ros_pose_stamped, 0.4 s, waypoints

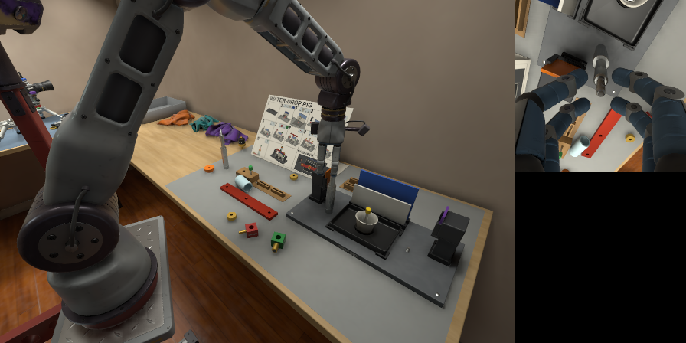R 880 71 939, 1 0 -100, -65 -76 -1, 25, tips 19 -20 146, 18 20 147, -18 20 146, -18 -20 146. Base. Camera 489 -401 1291, 30 80 -52, 92 -38 -6
pose: {position: {x: 0.8801, y: 0.0707, z: 0.9393}, orientation: {x: -0.937, y: 0.349, z: -0.005, w: 0.001}}
gripper: {position: 0.0248}
thumb: {thumb_x: 0.0187, thumb_y: -0.0203, thumb_z: 0.1463}
index: {index_x: 0.0184, index_y: 0.0205, index_z: 0.1467}
middle: {middle_x: -0.0184, middle_y: 0.0196, middle_z: 0.1464}
ring: {ring_x: -0.0184, ring_y: -0.0199, ring_z: 0.1463}
base: {forward: 0.0000, left: 0.0000, turn_left: 0.000}

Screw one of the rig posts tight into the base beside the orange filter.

pose: {position: {x: 0.8747, y: 0.0542, z: 0.9388}, orientation: {x: -0.991, y: -0.137, z: -0.004, w: 0.000}}
gripper: {position: 0.0243}
thumb: {thumb_x: 0.0187, thumb_y: -0.0201, thumb_z: 0.1463}
index: {index_x: 0.0184, index_y: 0.0201, index_z: 0.1467}
middle: {middle_x: -0.0184, middle_y: 0.0198, middle_z: 0.1464}
ring: {ring_x: -0.0184, ring_y: -0.0202, ring_z: 0.1462}
